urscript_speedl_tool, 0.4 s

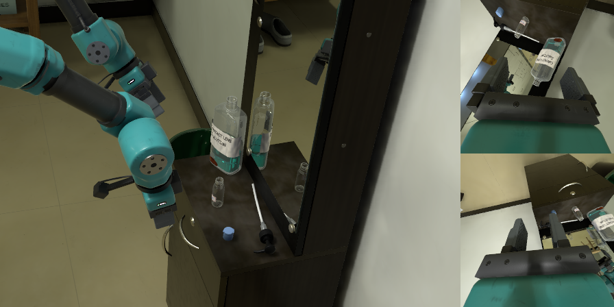R -50 1047 1084, 14 97 19, -34 -13 93, 42. L -87 1058 1445, 64 73 -24, -3 33 94, 94. Camera 1254, 5 63 77, 100 -8 0

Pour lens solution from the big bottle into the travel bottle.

speedl(in_tool([-0.080, 0.036, 0.121, -0.08, -0.28, -0.16]), a=5) # right
rq_move(142) # right
speedl(in_tool([-0.028, 0.005, 0.125, -0.11, -0.67, 0.06]), a=5) # left
rq_move(0) # left
